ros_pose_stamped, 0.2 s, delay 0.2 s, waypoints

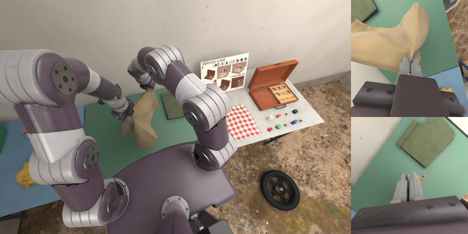R 551 -112 375, 24 -25 -94, -74 -67 -1, 8. L 389 59 398, 3 -3 -100, -67 74 -5, 7. Base. Camera 2 -25 1024, 42 -18 -89, -40 -92 0
right_pose: {position: {x: 0.5512, y: -0.1123, z: 0.3752}, orientation: {x: 0.900, y: -0.399, z: 0.164, w: 0.069}}
right_gripper: {position: 0.0084}
left_pose: {position: {x: 0.3890, y: 0.0589, z: 0.3975}, orientation: {x: -0.362, y: 0.932, z: -0.022, w: 0.010}}
left_gripper: {position: 0.0065}
base: {forward: 0.0000, left: 0.0000, turn_left: 0.000}

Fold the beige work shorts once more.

right_pose: {position: {x: 0.5460, y: -0.1304, z: 0.3685}, orientation: {x: 0.909, y: -0.379, z: 0.147, w: 0.090}}
right_gripper: {position: 0.0070}
left_pose: {position: {x: 0.3793, y: 0.0388, z: 0.3920}, orientation: {x: -0.362, y: 0.932, z: -0.018, w: 0.010}}
left_gripper: {position: 0.0056}
base: {forward: 0.0000, left: 0.0002, turn_left: 0.000}
